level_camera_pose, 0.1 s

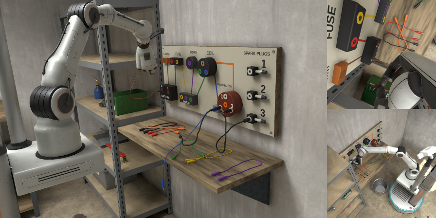R -107 198 1747, -18 33 93, 21 93 -29, 0, tips 24 53 154, 26 78 157, 9 64 89, -15 61 79, -32 59 71. Base. Camera 1315, -2 26 97, 100 7 0
R473550687482533593521593471000t500500500i500500500m500500500r500500500l500500500 B500500500

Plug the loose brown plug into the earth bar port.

R477547689484533593516594470000t505525486i506475482r499500500
